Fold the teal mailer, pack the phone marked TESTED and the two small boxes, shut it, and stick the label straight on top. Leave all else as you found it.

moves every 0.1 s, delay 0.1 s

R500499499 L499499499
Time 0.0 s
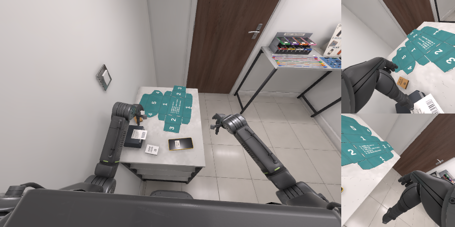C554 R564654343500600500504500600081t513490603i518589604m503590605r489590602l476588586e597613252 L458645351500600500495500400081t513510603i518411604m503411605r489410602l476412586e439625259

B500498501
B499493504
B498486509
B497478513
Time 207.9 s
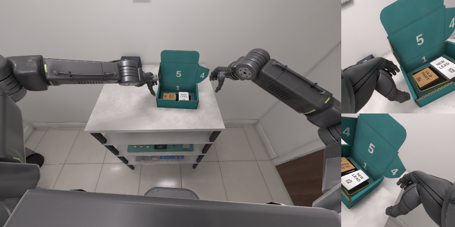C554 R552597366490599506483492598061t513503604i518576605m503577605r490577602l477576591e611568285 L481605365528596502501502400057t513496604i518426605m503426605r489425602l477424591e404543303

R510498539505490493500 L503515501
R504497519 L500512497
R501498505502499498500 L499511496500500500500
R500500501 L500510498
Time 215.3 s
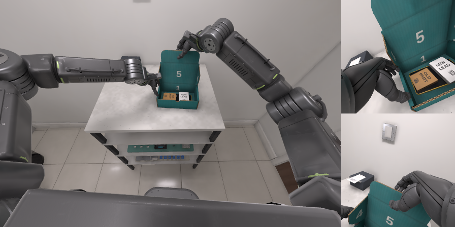C554 R509571384449584521499475597028t513519604i518559605m503559606r490559602l477561592e585568305 L483608367530595498502497400057t514495604i519425605m503426605r489425602l477423591e409543306

R501500500i500494500m500494500r500495500l500495500
Rt500504500i500494500m500494500r500495500l500495500
Rt500504500i500494500m500494500r500495500l500495500
Rt500504500i500494500m500494500r500495500l500495500
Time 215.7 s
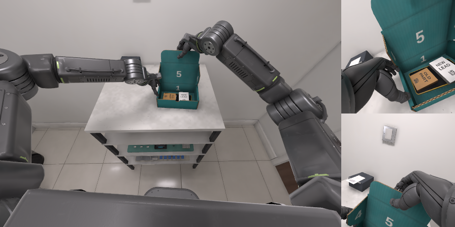C554 R509571383450583523499472596017t513523604i517552606m503552606r490553602l477555592e585569305 L483608367530595498502497400057t514495604i519425605m503426605r489425602l477423591e409543306

Rt500504500i500494500m500494499r500495500l500495500
Rt500504500i500494500m500494499r500495500l500495500
R501501502505500500500t500505500i500495500r500494500l500495500
R501501504511500499500t500505500i500496499r500495500l501495500
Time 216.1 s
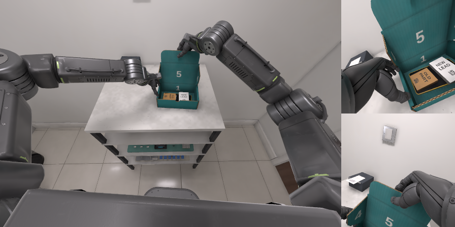C554 R509571383449583523499472596005t513527604i518546606m503544605r490547602l476549592e585569304 L483608367530595498502497400057t514495604i519425605m503426605r489425602l477423591e409543306

R501502506516500499500t500501500r500495500l501495500
R501503507518500500500t500509497i500494498m500499499r500494500l500494500
R501503507518499500500t500517494i499492497m500497499
R500504506518499499500t501521492i499490496m500496498
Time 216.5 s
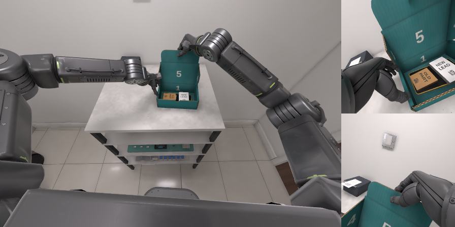C554 R509571386450579536498458591003t514527605i518543606m503542605r490541603l477543592e586572303 L483608367530595498502497400057t514495604i519425605m503426605r489425602l477423591e409544306

R500504505518499499500t500520492
R500505504518499499500
R500506503517499498500
R500507502516500498500
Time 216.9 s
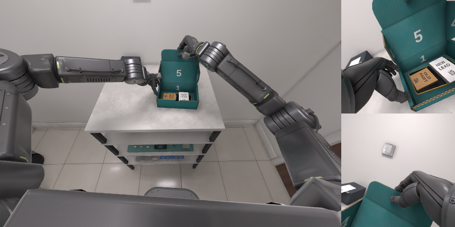C554 R509571388450570550497440580001t515527605i518544606m503538603r490538603l476540592e587578301 L483608367530596498502497400057t514495604i518425605m503426605r489425602l477423591e409544306

R500508502515500498500
R500509501514499498500
R499514500513499496500
R499521498511498494500t498518493i498488495e498518490
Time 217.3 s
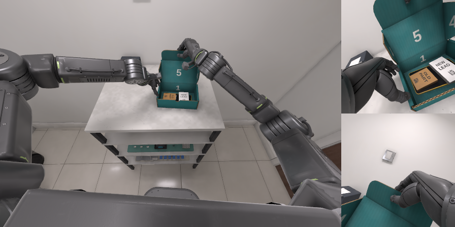C554 R509572388451562561495428569000t515528604i518545606m503538603r490538603l476540592e586585298 L483608367530596498502497400057t514495604i518424605m503426605r489425602l477423591e409544307

R499529498509498493500e498518490
R500534500507498492500t498515495m501498499
R500534503505499494500t498513495m501495497r501497498
R501532507503500497500t498511496i500488495m501492496r501494496
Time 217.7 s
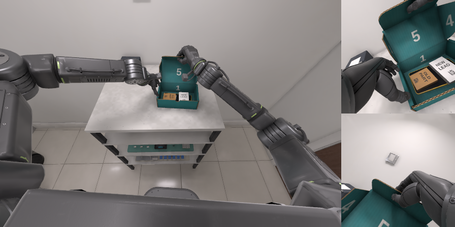C554 R509579388454558567487421559000t514533603i517544606m503542605r489540604l476540592e586590295 L483608367530596498502497400057t514495604i519424605m503426605r489425602l477423591e409544307

R501526508502500499500t498514495i500490496
R501523508501500500500t499514495m501494497r502492496
R501518505500500501500r503491496
Ri500490496m502491495r503490495
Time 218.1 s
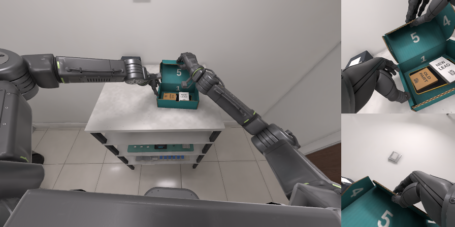C554 R509586390455555570485418555001t512531604i517543606m502544605r488543604l476540592e583595293 L483608367530595498502497400057t514495604i519425605m503426605r489425602l477423591e409544306

Rm501488494r502490495
hold
hold
Rt501513495i498490496m501488493r504488494
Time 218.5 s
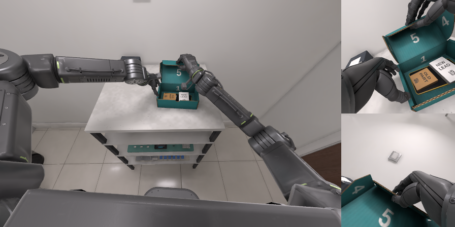C554 R509588391455554571485417554001t512531604i519544606m503545606r487544604l476540592e581597292 L483608367530595498502497400057t514495604i519425605m503426605r489425602l477423591e409544306

hold
Rm502491495
R501500500500500500500t502514495m503490495r502490495
Rm502488493
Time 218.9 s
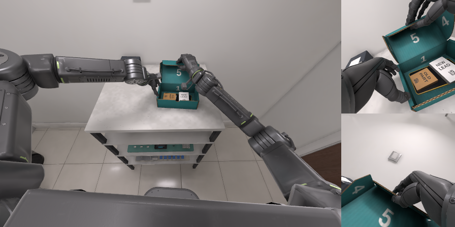C554 R509588391455554571485417554001t512531604i518544606m503545605r489544604l476540592e581597292 L483608367530595498502497400057t514495604i519425605m503426605r489425602l477423591e409544306

Rt501513495m501487493
hold
hold
hold
R501500500500500500500
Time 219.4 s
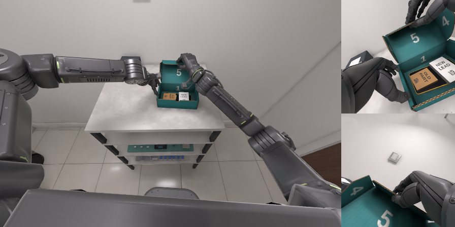C554 R509586391455553572485416552000t512531604i518543606m503543604r489542603l476540592e581597292 L483608367530595498502497400057t514495604i519425605m503426605r489425602l477423591e409544306

hold
hold
hold
hold
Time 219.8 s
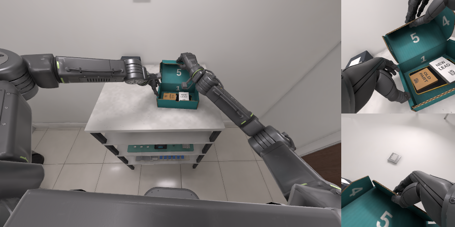C554 R509586391454553572484416552000t513530604i518542606m503542604r489541603l476540592e581597292 L483608367530595498502497400057t514495604i519425605m503426605r489425602l477423591e409544306

R501500500500500500500
hold
hold
Rt501513495i499492497m501490493r501494497l501499500
hold
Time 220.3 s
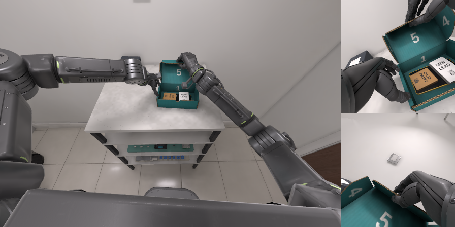C554 R509585391454552572484416551000t513530604i518542605m503542604r490540602l476540592e582597292 L483608367530595498502497400057t514495604i519425605m503426605r489425602l477423591e409544306

R501505500498501500500t501508497i500496498m500494496r501497498
R500511499496501501500t500502500i500499500m499498500r501500500l499500500
R500514499495501501500t500499500i500501500m499501500r500501500l499502500
R501512499t500499500i500501500m500501500r500501500l499503500
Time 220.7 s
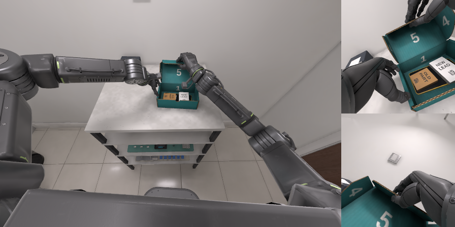C554 R509586391455553572485416552001t513529604i518543606m503542604r490542603l477539592e582597292 L483608367530595498502497400057t514495604i519425605m503426605r489425602l477423591e409544306

Rt500499499i500501499m500500499r500500499
Rt500498500i500502500m500500499r501500499l500503500
R500504500t500493500i500512500m499508499r501506499l500509500
Rt500487500i500519499m500515499r500519499l499519500
